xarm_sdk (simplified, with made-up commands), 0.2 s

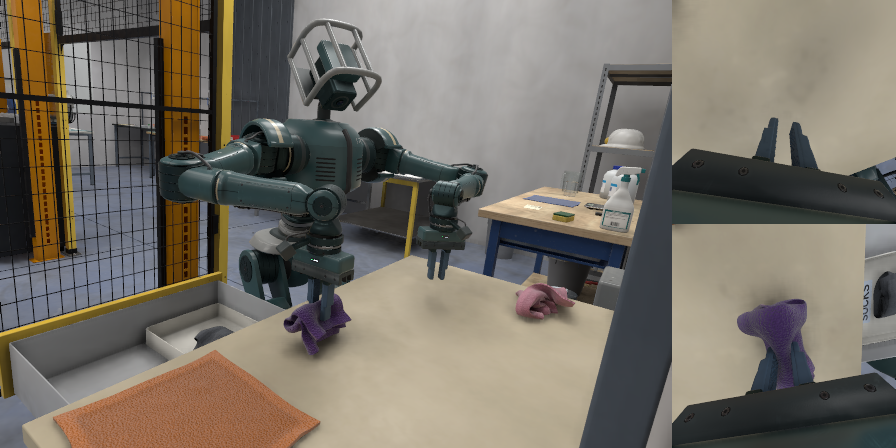R 466 -336 217, 1 0 -100, -98 -21 -1, 18. L 442 70 208, 1 0 -100, -54 -84 -1, 18. Base. Camera 1024 -820 568, -72 65 -24, 66 75 8
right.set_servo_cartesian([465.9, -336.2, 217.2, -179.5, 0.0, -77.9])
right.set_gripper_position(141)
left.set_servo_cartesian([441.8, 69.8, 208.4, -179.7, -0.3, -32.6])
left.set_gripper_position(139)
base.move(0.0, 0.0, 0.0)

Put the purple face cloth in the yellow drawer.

right.set_servo_cartesian([449.2, -368.1, 225.1, -179.6, 0.0, -77.8])
right.set_gripper_position(71)
left.set_servo_cartesian([441.6, 69.8, 208.3, -179.7, -0.3, -32.6])
base.move(0.2, -0.1, 0.0)
